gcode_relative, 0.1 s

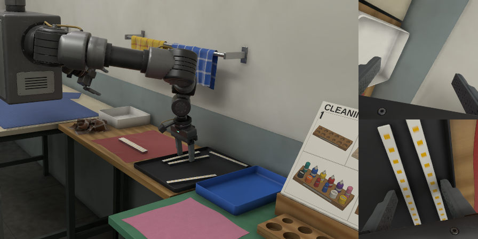R 571 -298 27, 17 -1 -98, 5 100 0, 67. L 553 347 197, 86 10 -50, 46 23 85, 110. Base. Camera -409 -1453 598, 61 75 -27, 78 -62 5

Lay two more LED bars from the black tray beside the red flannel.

T1 G91 G1 X-0.1 Y0.0 Z-1.6
